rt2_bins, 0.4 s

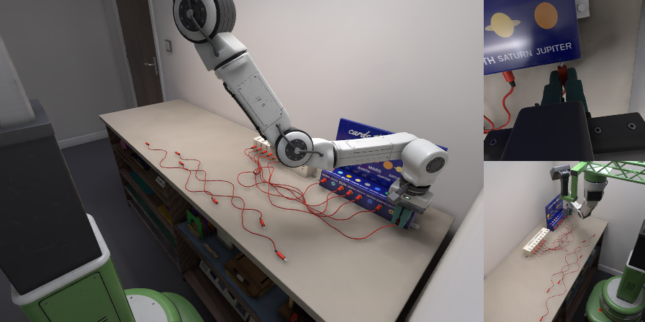R 699 -429 47, 6 0 -100, 1 -100 0, 10. Base. Camera -31 -548 576, 57 66 -50, 76 -65 0

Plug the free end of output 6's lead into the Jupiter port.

0 143 128 129 127 124 128 255 128 128 128
